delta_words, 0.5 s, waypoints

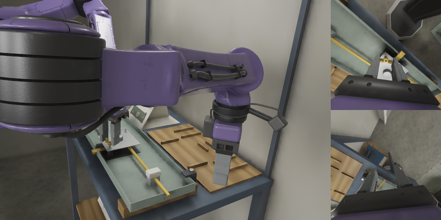R 133 312 469, 0 100 0, -27 0 -96, 49. L -152 380 720, 0 100 0, -86 0 51, 35. Base. Camera 483, 2 36 93, 100 -5 0

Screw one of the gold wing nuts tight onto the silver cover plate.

R right 0 L down 8 close 35
